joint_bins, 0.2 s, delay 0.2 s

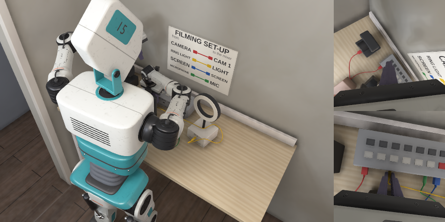R joints 74 -9 -96 53 -115 74 74, 550 75 830, 24 -3 -97, -11 -99 0, 11. L joints 94 38 -82 86 -102 85 103, 608 201 1060, 35 -3 -94, 77 -56 30, 0. Torso joints 406. Base. Camera -553 -539 2049, 62 30 -72, 46 -89 2

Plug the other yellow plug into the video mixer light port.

131 129 129 132 129 131 130 47 128 128 128 128 128 128 128 0 128 128 128 128
